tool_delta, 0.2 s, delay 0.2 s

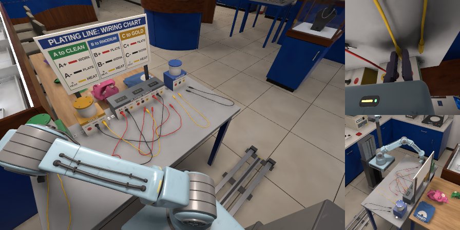R -568 684 344, -15 96 23, -84 0 -54, 10. Base. Camera 715, 0 73 69, 100 0 0

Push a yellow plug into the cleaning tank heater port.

R495461445497500490490 B500500500
